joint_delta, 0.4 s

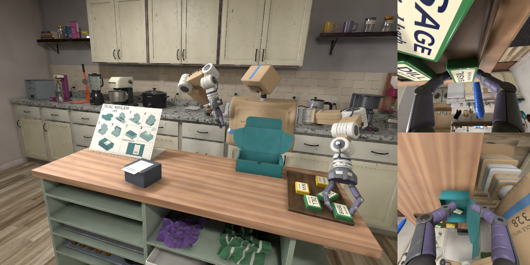R joints 139 42 -92 108 -84 48 -13, 334 -196 206, 0 34 -94, -100 0 0, 25, tips 0 -21 146, 0 21 146. L joints 107 33 -112 70 -49 -6 34, 655 318 23, 62 -3 -78, 6 100 1, 43, tips 0 30 146, 0 -30 146. Torso joints 387. Base. Camera 1430 27 468, -92 -29 -27, -31 95 3

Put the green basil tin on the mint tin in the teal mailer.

R500500500500500500500501t500499500i500500500 L524499509496472516499485t500478493i500533488 B500500500
